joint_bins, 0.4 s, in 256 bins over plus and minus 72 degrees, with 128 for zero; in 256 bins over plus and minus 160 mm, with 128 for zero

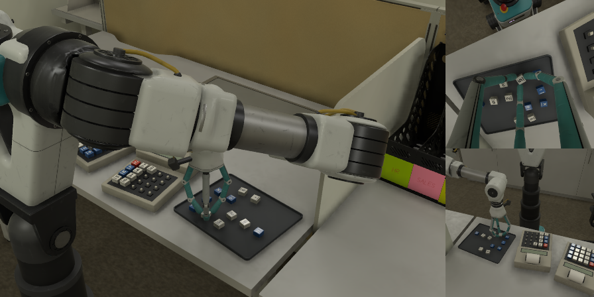R joints 68 40 -103 129 58 -81 56, 387 -75 22, 0 0 -100, 79 61 0, 20, tips 0 -15 199, 14 8 199, -15 9 199. Torso joints 378. Camera -344 -670 821, 67 50 -55, 61 -79 1

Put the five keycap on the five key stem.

137 121 128 129 137 133 91 7 128 128 128 128 128 128 128 128 128 128
